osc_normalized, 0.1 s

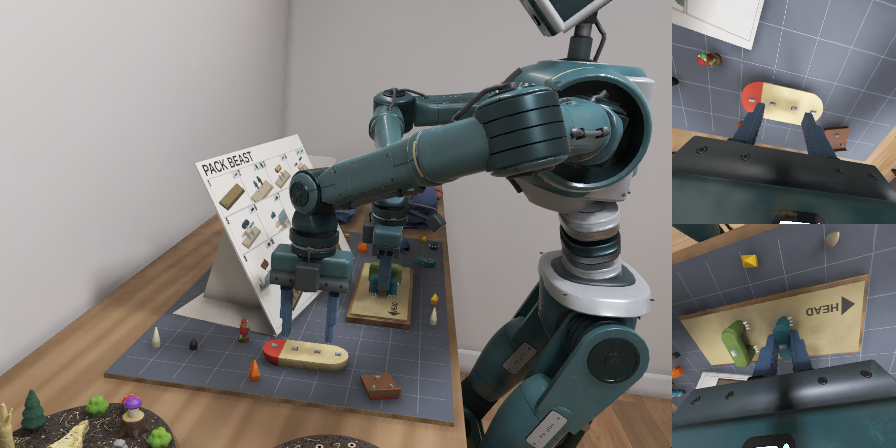R 326 100 53, 0 -13 -99, -1 99 -13, 18. L 419 361 62, 1 0 -100, -100 0 -1, 53. Base. Camera 283 1174 461, 12 -95 -28, -99 -15 7

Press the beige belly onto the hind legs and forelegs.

[0.000, 0.000, 0.038, 0.000, 0.000, 0.000, 1.00, 0.001, 0.000, 0.003, 0.000, 0.000, 0.000, 0.04, 0.000, 0.000, 0.000]
